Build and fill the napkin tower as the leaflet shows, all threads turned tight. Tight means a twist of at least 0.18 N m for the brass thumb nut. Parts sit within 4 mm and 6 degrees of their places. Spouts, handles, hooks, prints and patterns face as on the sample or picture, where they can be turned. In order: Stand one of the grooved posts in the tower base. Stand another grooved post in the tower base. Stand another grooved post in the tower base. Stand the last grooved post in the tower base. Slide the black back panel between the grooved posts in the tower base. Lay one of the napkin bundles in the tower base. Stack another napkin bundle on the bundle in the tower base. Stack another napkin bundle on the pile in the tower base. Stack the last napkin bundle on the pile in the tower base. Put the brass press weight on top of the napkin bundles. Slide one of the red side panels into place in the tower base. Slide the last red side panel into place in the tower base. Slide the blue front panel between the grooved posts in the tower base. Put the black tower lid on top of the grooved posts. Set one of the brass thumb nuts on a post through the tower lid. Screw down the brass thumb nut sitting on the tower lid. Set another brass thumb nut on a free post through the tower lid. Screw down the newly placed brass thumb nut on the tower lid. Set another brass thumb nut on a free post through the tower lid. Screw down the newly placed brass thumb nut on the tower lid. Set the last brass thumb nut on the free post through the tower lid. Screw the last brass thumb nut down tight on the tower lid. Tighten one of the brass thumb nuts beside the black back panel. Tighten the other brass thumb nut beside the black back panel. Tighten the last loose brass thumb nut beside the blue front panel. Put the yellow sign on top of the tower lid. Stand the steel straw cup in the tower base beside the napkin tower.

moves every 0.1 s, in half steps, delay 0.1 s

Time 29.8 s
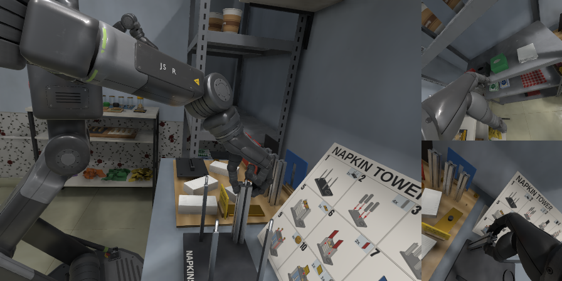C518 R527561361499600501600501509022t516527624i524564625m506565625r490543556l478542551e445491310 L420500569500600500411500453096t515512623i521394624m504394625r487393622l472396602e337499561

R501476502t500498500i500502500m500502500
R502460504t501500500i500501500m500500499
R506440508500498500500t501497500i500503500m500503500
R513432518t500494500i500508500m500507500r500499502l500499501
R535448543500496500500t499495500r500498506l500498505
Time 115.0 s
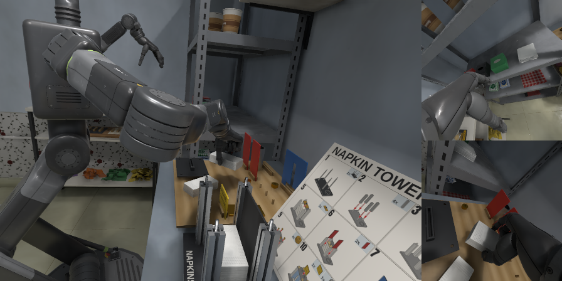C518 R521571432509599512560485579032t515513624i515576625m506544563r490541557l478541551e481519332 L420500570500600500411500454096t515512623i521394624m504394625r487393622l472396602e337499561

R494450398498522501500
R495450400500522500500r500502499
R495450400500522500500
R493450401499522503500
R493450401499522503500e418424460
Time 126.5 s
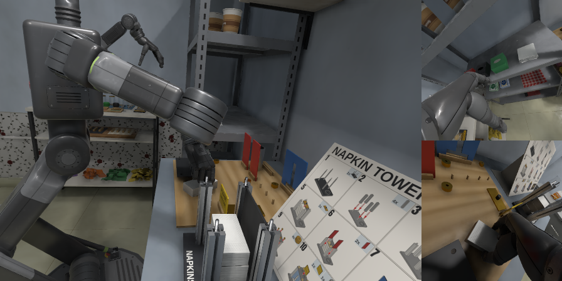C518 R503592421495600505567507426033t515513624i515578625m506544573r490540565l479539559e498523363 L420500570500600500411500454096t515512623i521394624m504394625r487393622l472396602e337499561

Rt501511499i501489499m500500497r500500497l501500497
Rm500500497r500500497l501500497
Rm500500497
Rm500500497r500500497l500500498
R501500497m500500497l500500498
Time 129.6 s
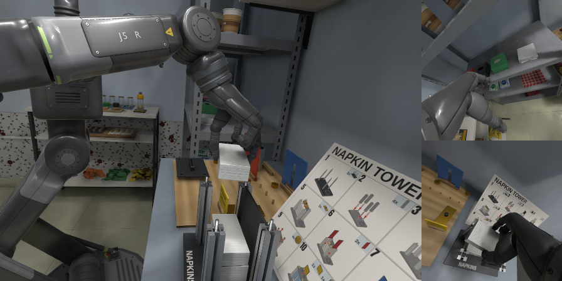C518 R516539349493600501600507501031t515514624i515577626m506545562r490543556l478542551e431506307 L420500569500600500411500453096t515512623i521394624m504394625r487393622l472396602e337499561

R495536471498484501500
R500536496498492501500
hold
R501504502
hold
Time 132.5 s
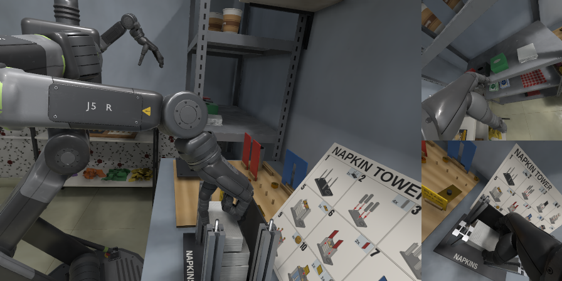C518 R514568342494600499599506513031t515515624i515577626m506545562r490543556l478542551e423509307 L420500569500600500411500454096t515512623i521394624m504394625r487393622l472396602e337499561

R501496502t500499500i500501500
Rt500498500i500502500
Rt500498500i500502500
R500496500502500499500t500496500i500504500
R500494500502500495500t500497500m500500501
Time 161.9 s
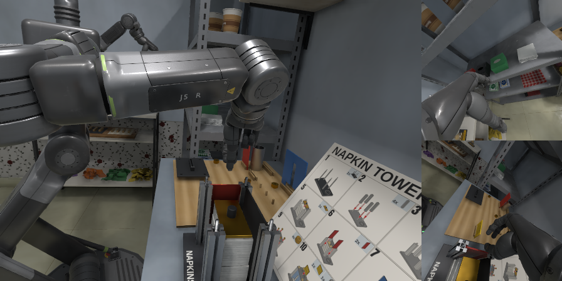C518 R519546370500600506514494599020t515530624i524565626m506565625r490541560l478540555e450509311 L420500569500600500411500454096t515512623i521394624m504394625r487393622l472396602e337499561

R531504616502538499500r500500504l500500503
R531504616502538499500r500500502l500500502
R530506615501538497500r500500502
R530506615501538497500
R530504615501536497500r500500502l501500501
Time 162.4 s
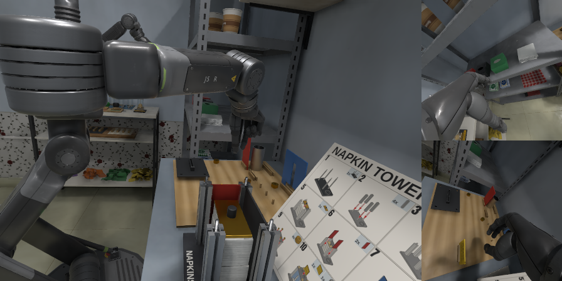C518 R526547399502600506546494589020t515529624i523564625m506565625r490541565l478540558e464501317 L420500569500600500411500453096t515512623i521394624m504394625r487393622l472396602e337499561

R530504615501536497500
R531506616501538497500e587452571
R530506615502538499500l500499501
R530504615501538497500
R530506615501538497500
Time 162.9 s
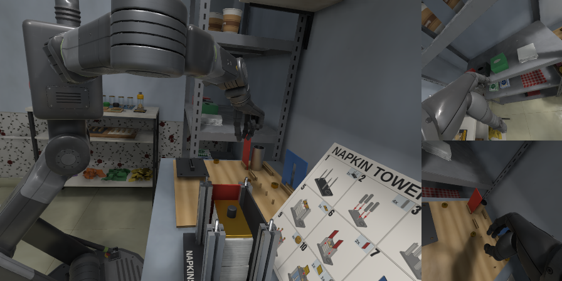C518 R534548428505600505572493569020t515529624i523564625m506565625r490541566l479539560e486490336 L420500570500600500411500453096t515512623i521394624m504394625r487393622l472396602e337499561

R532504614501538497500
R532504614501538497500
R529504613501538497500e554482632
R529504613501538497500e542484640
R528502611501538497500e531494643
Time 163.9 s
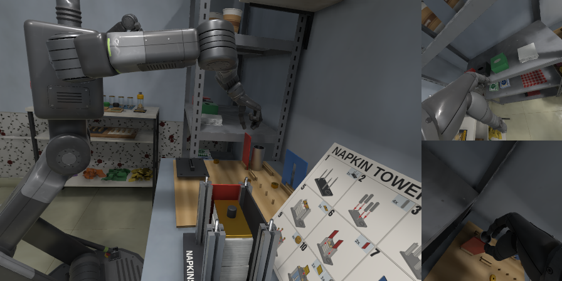C518 R546553478509600501598491520020t515529624i523564625m506565625r490541566l479539560e504486395 L420500570500600500411500453096t515512623i521394624m504394625r487393622l472396602e337499561

hold
R500498496500500500500
hold
hold
R497508495502500499500
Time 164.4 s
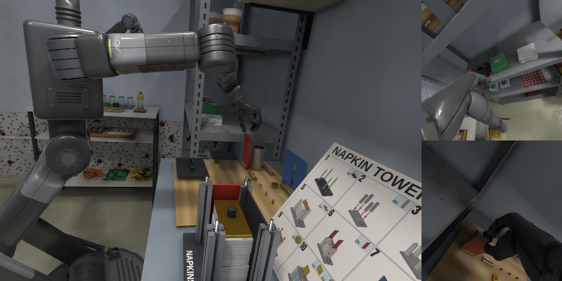C518 R547555478509600501598491518020t515529624i523564625m506565625r490541566l479539560e504488397 L420500570500600500411500454096t515512623i521394624m504394625r487393622l472396602e337499561

R496520488
R498530487
R499530494t500502500i500498500m500497500
R499524498t500504500i500496500m500495500
R499516498t500504500i500496500m500495500
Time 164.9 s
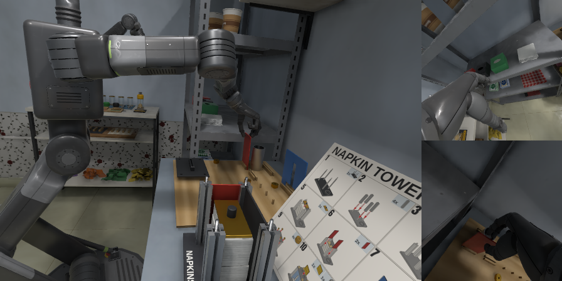C518 R546561477510600502598490518016t515531624i523562625m506562625r490541566l479539560e505492396 L420500570500600500411500454096t515512623i521394624m504394625r487393622l472396602e337499561

R499508498t500504500i500496500m500495500
Rt500504500i500496500m500495500
Ri500495500m500495500
Rt500504500i500495500m500495500
Rt500504500i500495500m500495500
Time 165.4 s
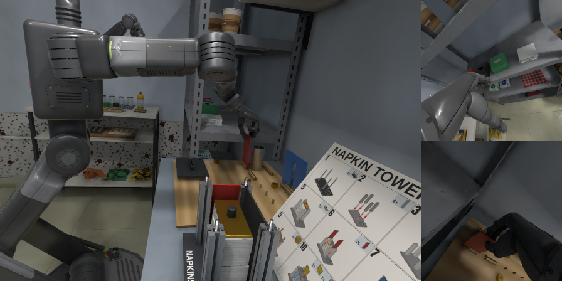C518 R546563477510600502598490518003t515536624i523556625m506554626r490541566l479539560e505493396 L420500570500600500411500453096t515512623i521394624m504394625r487393622l472396602e337499561

Rt500504500i500495500
Rt500502499i500499499m500498498
Rt500506498i499498499m500497498r500500498l500501499
Rt501511496i499497498m500495497r500500497l501500497
Ri499496498l501501497
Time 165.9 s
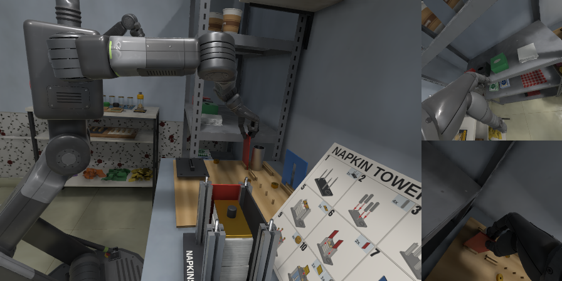C518 R546563477510600502598490518000t515538624i523553625m506553625r490541565l478539559e505493396 L420500570500600500411500454096t515512623i521394624m504394625r487393622l472396602e337499561

R498498496t501511496i499495498m499494497r500500497
R497498495r500500497l501500497
R497496495r500500497l500500498
Rt501510497r500500497l500500498
Rr500500497l500500498
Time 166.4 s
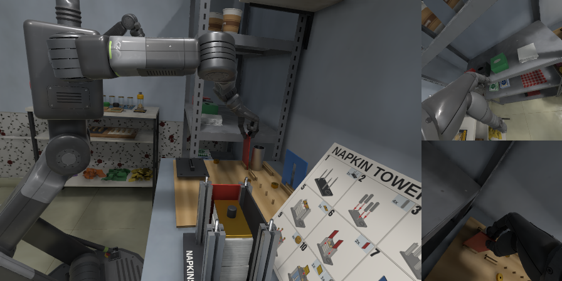C518 R546562477510600502598490518000t515539624i523553625m506553625r490540561l479539555e505493396 L420500570500600500411500453096t515512623i521394624m504394625r487393622l472396602e337499561

hold
Rr500501497l500501498
R498492496e500490504
R498474496e497478499
R498454496
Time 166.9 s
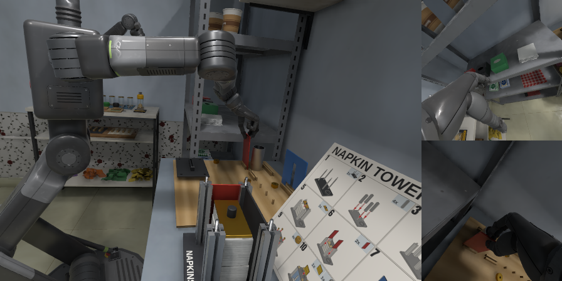C518 R546560477510600502598490518000t515539624i523553625m506553625r490541557l479541552e505490396 L421500570500600500411500454096t515512623i521394624m504394625r487393622l472396602e337499561

R499436494500494500500m500494497r499501499l500501499
R498418487499488498500
R495402476499482498500
R491398460497476499500e488448435
R489402436497470499500e482452410
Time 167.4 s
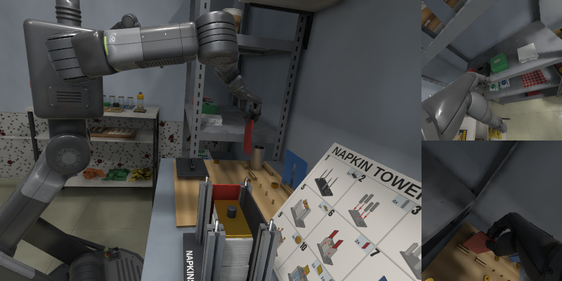C518 R545542474511599502595489528000t515539624i523553625m506552625r490542556l478542551e504483390 L421500570500600500411500454096t515512623i521394624m504394625r487393622l472396602e337499561

R483418417497468499500
R481438402498468501500
R480454392498470501500
R479470385497472499500
R478480384497472499500e450524382
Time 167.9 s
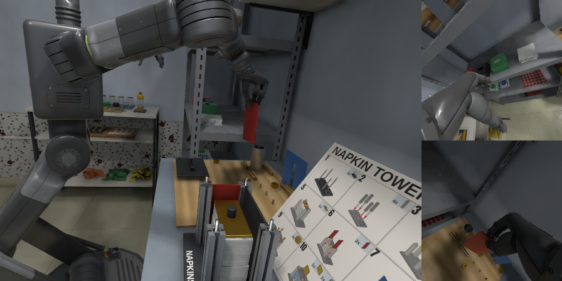C518 R541525451511599503584489553000t515539624i523553625m506552625r490542556l478542551e498477362 L420500570500600500411500454096t515512623i521394624m504394625r487393622l472396602e337499561

R476484385498472501500e441530386
R478484384498472501500e436538393
R479482385497470499500e432544404
R478482384497470499500
R478484384497472499500
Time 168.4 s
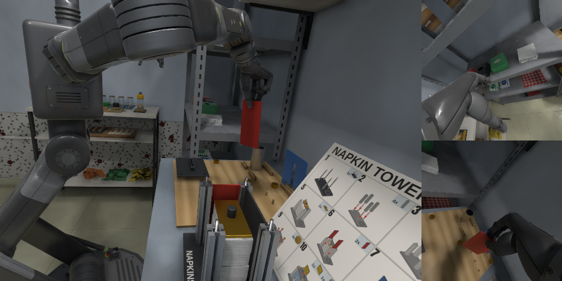C518 R535520418511599505566489574000t515539624i523553625m506552625r490542556l478542551e479489329 L420500570500600500411500454096t515512623i521394624m504394625r487393622l472396602e337499561

R480484383497472499500
R481484385496472500500
R479484385496472500500
R479482385497470499500
R481482385497470499500
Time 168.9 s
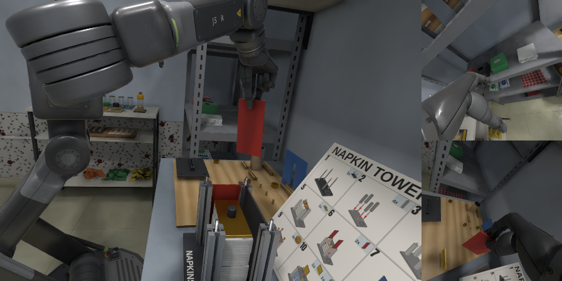C518 R529517391511599505548490587000t515539624i523553625m506552625r490542556l478542551e465499317 L420500569500600500411500453096t515512623i521394624m504394625r487393622l472396602e337499561

R481482385496472500500
R481484385496472500500
R482484386496472502500e484518495
R482482386496472502500e493518499
R482482386496472500500
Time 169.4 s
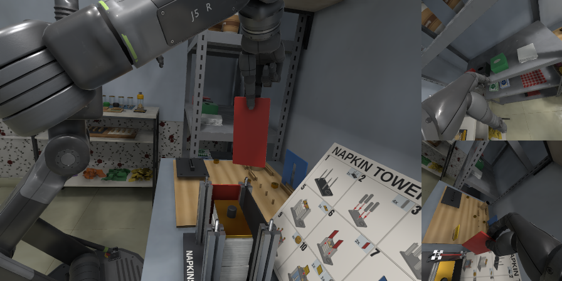C518 R524513361511599507524490597000t515539624i523553625m506552625r490542556l478542551e455507313 L420500569500600500411500454096t515512623i521394624m504394625r487393622l472396602e337499561

R482482386496472500500
R482484386494472501500
R482486397494474501500
R489496428496480502500e504474498
R493504454496486502500
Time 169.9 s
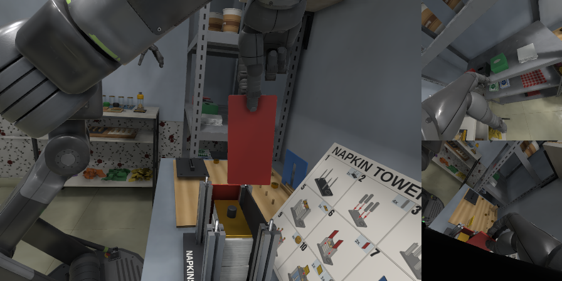C518 R518510332511599508499492600000t515539624i523553625m506552625r490542556l478542551e455506313 L420500569500600500411500454096t515512623i521394624m504394625r487393622l472396602e337499561

R497510468496488502500
R498510470496488500500
R497510470496488500500
R496522479497490499500e481468494 Le500502500
R499534489498492501500e481480494
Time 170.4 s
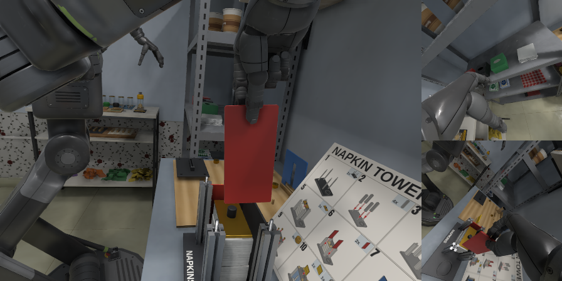C518 R517512324510599507490494599000t515539624i523553625m506552625r490542556l478542551e453500312 L420500569500600500411500454096t515512623i521394624m504394625r487393622l472396602e337499561

R500528496
R503510501
hold
hold
hold
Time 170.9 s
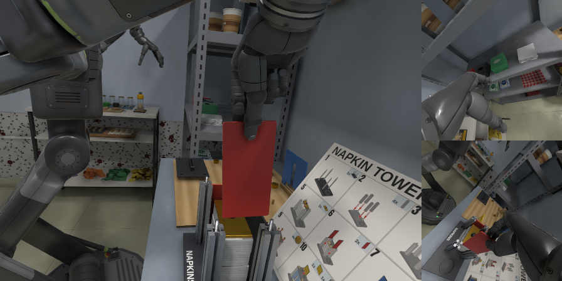C518 R517517323510599507487494599000t515539624i523553625m506552625r490542556l478542551e451498311 L420500569500600500411500453096t515512623i521394624m504394625r487393622l472396602e337499561

hold
hold
R503500505
R504500507
R503500505500498500500
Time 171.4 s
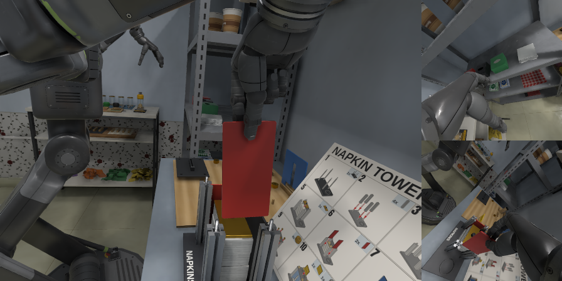C518 R517517323510599507487494599000t515539624i523553625m506552625r490542556l478542551e451498311 L420500569500600500411500454096t515512623i521394624m504394625r487393622l472396602e337499561

R502498504
hold
hold
hold
Re496492500
Re493486499
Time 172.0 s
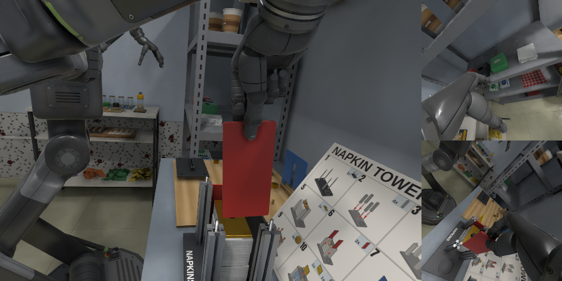C518 R517517323510599507486494599000t515539624i523553625m506552625r490542556l478542551e451497311 L420500569500600500411500454096t515512623i521394624m504394625r487393622l472396602e337499561

Re488480499
Re488476499
Re487472500
Re491472500
Re489470501
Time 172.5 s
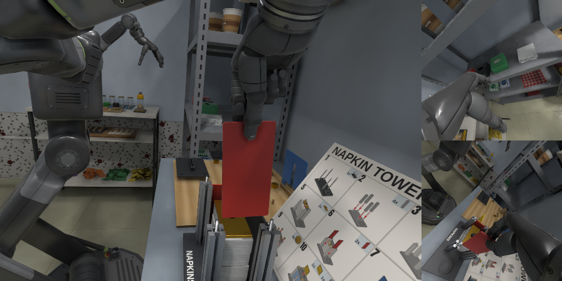C518 R517517323510599507486494599000t515539624i523553625m506552625r490542556l478542551e449491311 L420500569500600500411500453096t515512623i521394624m504394625r487393622l472396602e337499561

Re490466503
Re493466504
Re491468504
Re492462506
Re495458509
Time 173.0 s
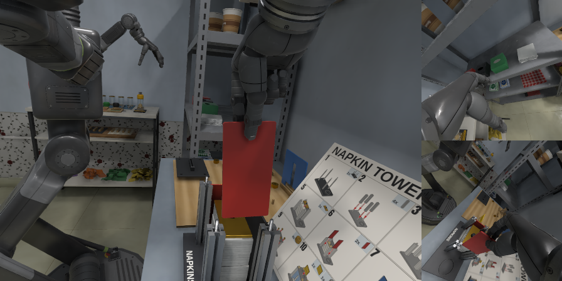C518 R517517323510599507486494599000t515539624i523553625m506552625r490542556l478542551e447482312 L420500569500600500411500453096t515512623i521394624m504394625r487393622l472396602e337499561

Re496460511
hold
hold
Rt500511496i499496499m500495498r500501500
hold
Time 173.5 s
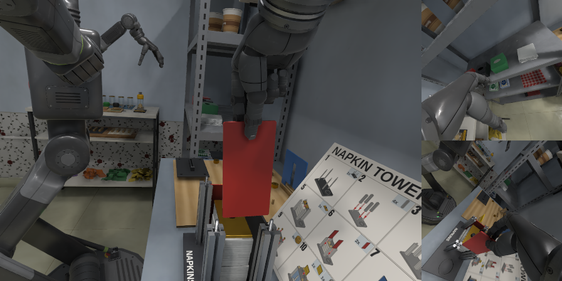C518 R517517323510599507486494599000t515539624i523553625m506552625r490542556l478542551e446477313 L420500569500600500411500453096t515512623i521394624m504394625r487393622l472396602e337499561

hold
R503508505500496500500
R505518506502492499500
R504524504501492502500
R504522503
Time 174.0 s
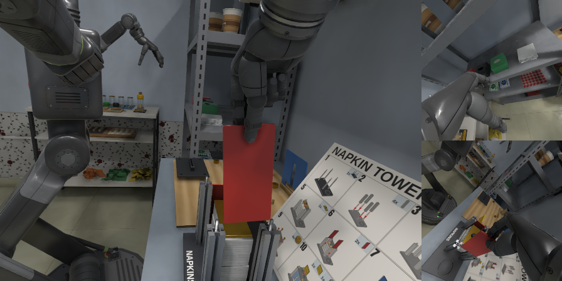C518 R517520324510599508483493598000t515539624i523554626m506553626r490543556l478542551e448479313 L420500569500600500411500453096t515512623i521394624m504394625r487393622l472396602e337499561

R501518502500500500500
R499514503
R498508501
R498510501499500503500
R505512502497500508500
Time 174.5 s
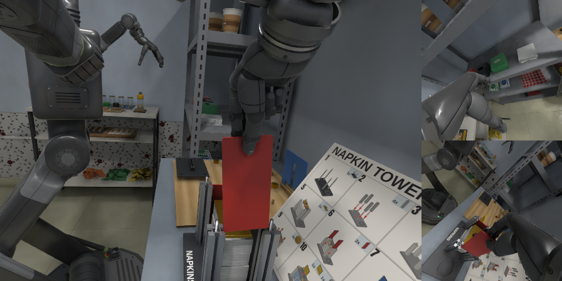C518 R517523324510599509482493598000t515539624i523554626m506553626r490543556l478542551e447479313 L420500569500600500411500453096t515512623i521394624m504394625r487393622l472396602e337499561

R514514502496500511500
R519516502497500513500
R518518500499500512500t502509497i499494498m499493497
R515522499499500512500
R513522500
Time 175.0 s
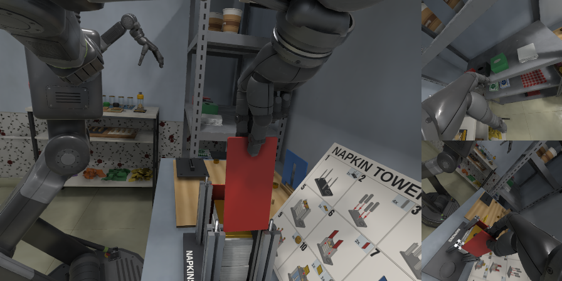C518 R519524325502600508483493598000t514540623i524554626m506553626r490543556l478542551e454484314 L420500570500600500411500453096t515512623i521394624m504394625r487393622l472396602e337499561

hold
R507512501499500503500
hold
hold
hold
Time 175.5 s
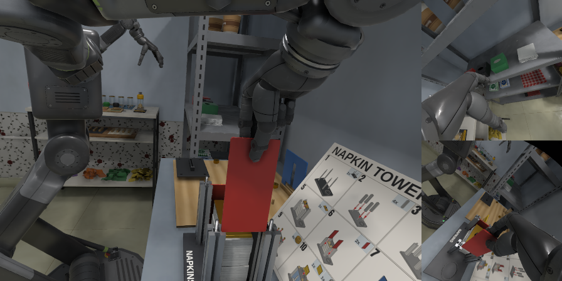C518 R520525325499600507483493598000t516540623i524554626m506553626r490543556l478542551e456485314 L420500570500600500411500454096t515512623i521394624m504394625r487393622l472396602e337499561

hold
R504502500
R504490500
R502482499500500500500e498490501
R498474501501500497500e491484500
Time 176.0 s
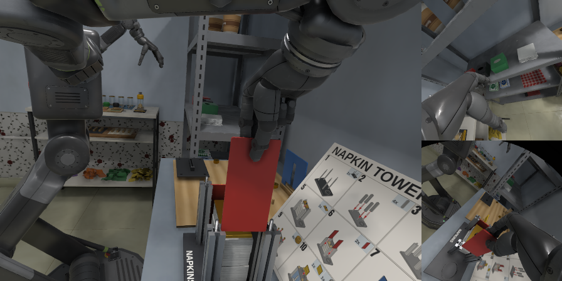C518 R520524325499600507483493598000t516539624i524554626m506553626r490543556l478542551e456485315 L420500569500600500411500453096t515512623i521394624m504394625r487393622l472396602e337499561

R492474502504500494500e483482497
R487480502506498490500
R485484501507498488500
R487488500506500490500
R493492499504500494500
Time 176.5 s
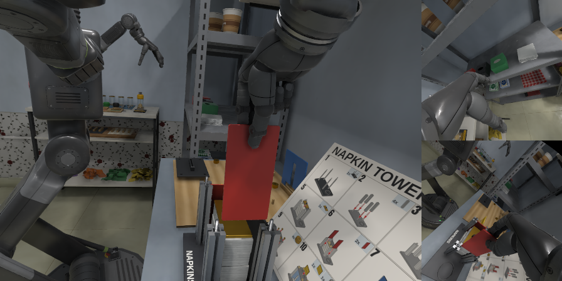C518 R518520324506599511482490598000t516539624i524554626m506553626r490543556l478542551e450481313 L420500569500600500411500453096t515512623i521394624m504394625r487393622l472396602e337499561

hold
R502498504500500500500
hold
hold
hold
